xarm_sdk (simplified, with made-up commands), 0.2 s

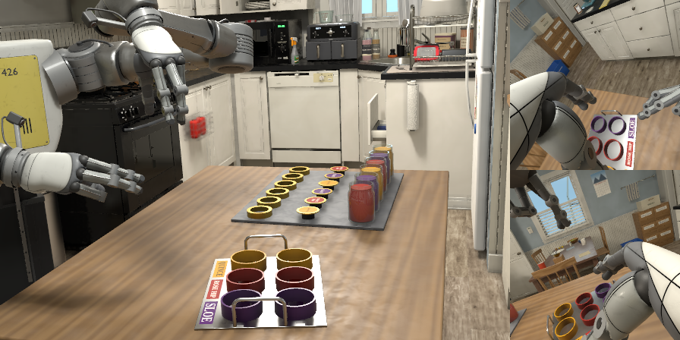R 632 88 210, -7 86 -51, 96 19 20, 104, tips 9 -10 133, 26 112 135, 6 113 135, -11 44 71. L 652 172 326, 0 0 -100, -100 0 0, 104, tips 9 10 133, 26 -112 135, 7 -113 135, -11 -44 72. Base. Camera 1614 -246 484, -82 51 -25, 54 84 -6
right.set_servo_cartesian([631.6, 87.6, 210.3, 158.8, -57.0, 119.3])
right.set_gripper_position(850)
right.move_thumb(8.7, -10.1, 133.0)
right.move_index(25.9, 112.2, 134.9)
right.move_middle(6.5, 112.7, 135.3)
right.move_ring(-10.9, 43.6, 71.3)
left.set_servo_cartesian([652.1, 171.8, 325.9, 179.9, 0.1, -90.0])
left.set_gripper_position(850)
left.move_thumb(8.7, 10.1, 133.0)
left.move_index(25.9, -112.4, 134.9)
left.move_middle(6.5, -112.5, 135.3)
left.move_ring(-11.0, -43.9, 71.6)
base.move(0.0, 0.0, 0.0)

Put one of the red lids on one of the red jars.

right.set_servo_cartesian([627.3, 95.7, 194.8, 173.2, -60.9, 105.0])
right.move_thumb(8.8, -9.9, 133.1)
right.move_middle(6.5, 112.7, 135.4)
right.move_ring(-10.9, 43.6, 71.9)
left.move_thumb(8.8, 9.9, 133.1)
left.move_ring(-11.0, -43.9, 71.5)
base.move(0.0, -0.1, 0.0)
